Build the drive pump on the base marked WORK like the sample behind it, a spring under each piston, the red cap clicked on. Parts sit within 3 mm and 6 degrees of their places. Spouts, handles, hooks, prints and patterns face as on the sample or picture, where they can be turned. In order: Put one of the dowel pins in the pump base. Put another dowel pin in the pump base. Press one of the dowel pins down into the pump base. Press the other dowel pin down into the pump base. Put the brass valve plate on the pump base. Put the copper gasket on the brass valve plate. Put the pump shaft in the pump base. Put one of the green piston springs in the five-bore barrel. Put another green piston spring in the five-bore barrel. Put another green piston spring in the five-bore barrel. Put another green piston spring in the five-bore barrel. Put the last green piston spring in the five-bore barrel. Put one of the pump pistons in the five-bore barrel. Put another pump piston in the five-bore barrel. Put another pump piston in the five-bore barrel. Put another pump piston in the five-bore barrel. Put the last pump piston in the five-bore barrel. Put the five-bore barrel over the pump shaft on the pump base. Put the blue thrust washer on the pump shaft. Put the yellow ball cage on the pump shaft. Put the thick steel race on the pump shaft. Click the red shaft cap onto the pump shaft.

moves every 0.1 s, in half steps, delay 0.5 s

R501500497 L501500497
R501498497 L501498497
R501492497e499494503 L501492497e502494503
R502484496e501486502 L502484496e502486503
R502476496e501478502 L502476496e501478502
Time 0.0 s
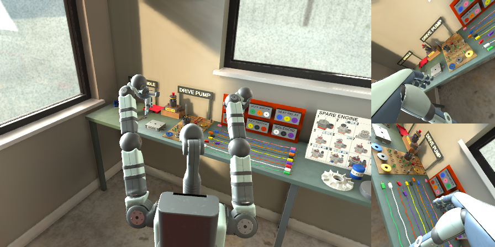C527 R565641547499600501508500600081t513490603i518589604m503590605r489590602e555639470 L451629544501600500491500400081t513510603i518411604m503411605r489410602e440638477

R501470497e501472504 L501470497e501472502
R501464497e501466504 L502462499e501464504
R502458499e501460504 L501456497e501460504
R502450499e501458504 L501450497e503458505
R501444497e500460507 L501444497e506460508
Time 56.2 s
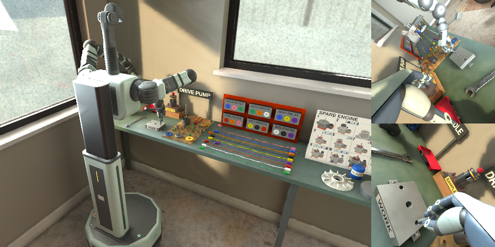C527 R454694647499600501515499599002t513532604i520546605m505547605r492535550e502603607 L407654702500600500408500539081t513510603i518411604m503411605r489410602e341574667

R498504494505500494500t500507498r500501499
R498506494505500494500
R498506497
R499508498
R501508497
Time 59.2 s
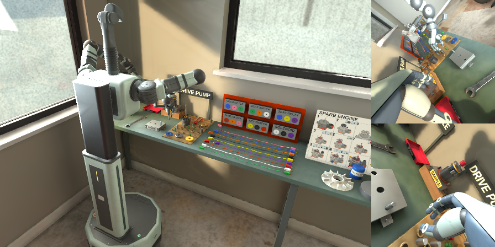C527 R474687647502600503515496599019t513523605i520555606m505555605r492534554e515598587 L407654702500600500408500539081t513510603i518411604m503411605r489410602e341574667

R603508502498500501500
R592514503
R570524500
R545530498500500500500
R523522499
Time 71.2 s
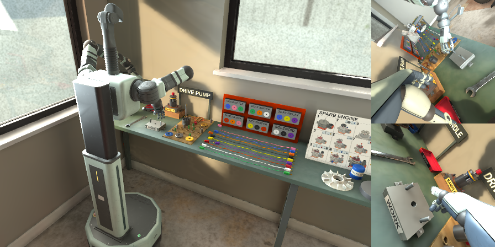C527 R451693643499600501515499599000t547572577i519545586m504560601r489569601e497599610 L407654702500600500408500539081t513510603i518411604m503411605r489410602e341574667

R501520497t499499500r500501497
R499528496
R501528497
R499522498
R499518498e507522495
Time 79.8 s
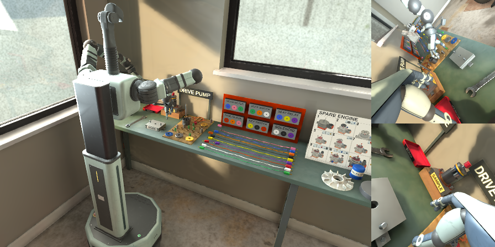C527 R470689655499600501518499598065t512502605i520582607m505578605r491534555e511600595 L407654702500600500408500539081t513510603i518411604m503411605r489410602e340574667

R603506502500502500500t500503500i500507498m500499500r500500499e511514470
R603510502t500507501i500504499m500496500r500500498e506512481
R600510504500502500500t500507500r500500497e503512491
R593514501500504500500t500497500i500505499m500501500r500500501e501516502
R582518502i500501499m500503500e500522510
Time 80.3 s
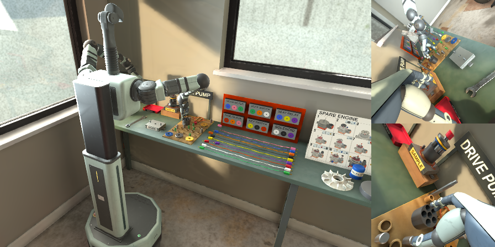C527 R498691656499600502520499598065t513501605i519579607m505578605r491534556e519602579 L407654702500600500408500539081t513510603i518411604m503411605r489410602e341574667

R559528501
R539532500i500498500
R517520500i500497500
R504506499
hold
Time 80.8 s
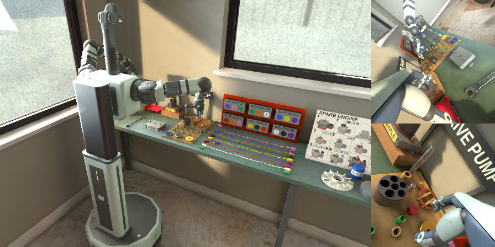C527 R524693657499600501522499597060t513506605i520583606m505575605r491534554e521605574 L407654702500600500408500539081t513510603i518411604m503411605r489410602e341574667

Rt500502500i500502500m500498500r500500499
Rt500507500i500499500m500496500r500500497
Ri500499500
R499504498t500497500m500502500r500500501
R499514498i501499500
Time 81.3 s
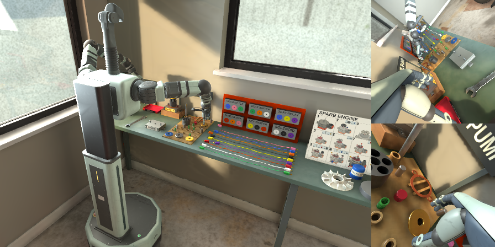C527 R534699657499600501523499597066t513501605i519580606m505578605r491534556e520609576 L407654702500600500408500539081t513510603i518411604m503411605r489410602e341574667

R499520498
R497520499
R497516499
R499512498
R499508498
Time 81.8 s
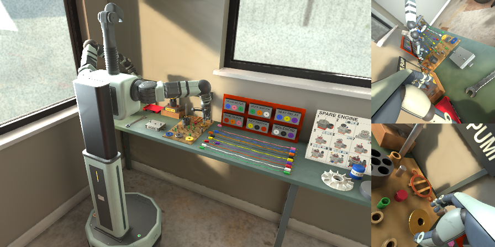C527 R534699657499600502523499597059t513505605i519579606m505575605r491534554e520609576 L407654702500600500408500539081t513510603i518411604m503411605r489410602e341574667

hold
hold
hold
Rt500501500m500497500
Rt500503500i500498500m500495500
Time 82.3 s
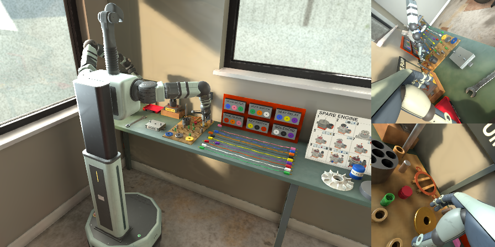C527 R534704657499600501523499597065t513500605i520578606m505578605r491534556e520612578 L407654702500600500408500539081t513510603i518411604m503411605r489410602e341574667

Rm500495500
Rt500503500m500495500
Rt500503500i500498500m500495500
Rm500495500
Rt500503500i500498500m500495500
Rm500495500
Rt500498500i500498500m500500499
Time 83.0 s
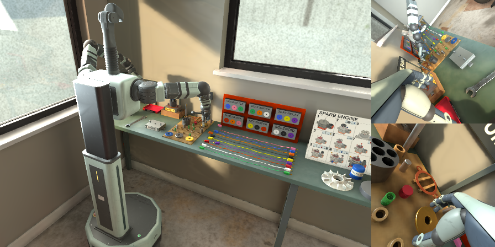C527 R534705657499600501523499597060t513502605i520577606m505574605r491534556e520612578 L407654702500600500408500539081t513510603i518411604m503411605r489410602e341574667

Rm500501500
Ri500498500
Rt500498499i500498499
Rt500498500
Rt500499500i500497500
Ri500495500
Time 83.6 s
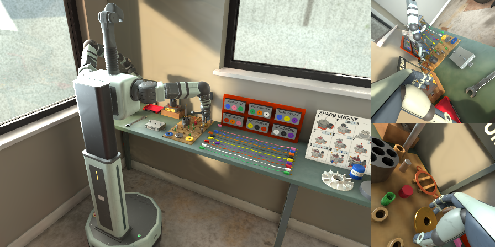C527 R534705657499600501523499597054t513504605i520574606m505568605r491534556e520612578 L407654702500600500408500539081t513510603i518411604m503411605r489410602e341574667

Rt500499500i500495500
Ri500495500
Ri500495500
Ri500495500
Ri500498500
Rt500505501m500497500r500500499
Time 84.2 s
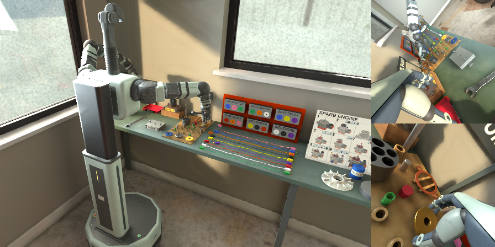C527 R534705657499600501523499597055t513502605i520568605m505569606r491534556e520612578 L407654702500600500408500539081t513510603i518411604m503411605r489410602e341574667

Rt500510501i499498500m500495499r500500498
Rt501512500i499496499m500495499r500500497
Rt501509500i499494499
R496484498i499493499m500497499r500500498
R492460498r500500498
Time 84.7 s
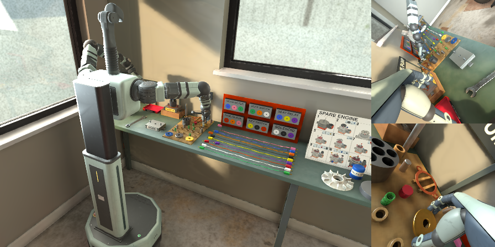C527 R534705657499600501523499597054t512500605i520563605m505569606r491534556e520612578 L407654702500600500408500539081t513510603i518411604m503411605r489410602e341574667

R472442498t500508500r500500498
R438440494t500509500r500500498
R409450492
R397470491r500501498
R391486493e496496515
